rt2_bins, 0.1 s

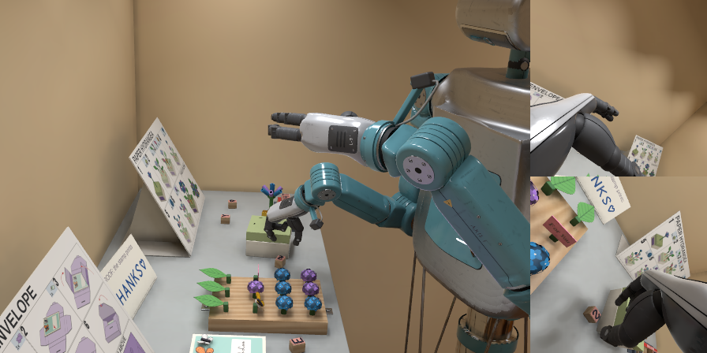R 365 -333 83, -23 -32 -92, 81 -59 0, 26, tips 15 19 125, 15 75 126, 6 43 74. L 496 130 498, -19 -97 -13, -98 19 1, 96, tips 15 12 123, 21 -106 124, 4 -106 125. Base. Camera 825 931 705, -29 -90 -32, -96 29 4

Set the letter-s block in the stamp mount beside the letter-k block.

0 129 127 124 129 127 128 188 128 128 128 128 128 128 128 128 128 128 128 128 128 128 128 0 128 128 128 128 128 128 128 128 128 128 128 128
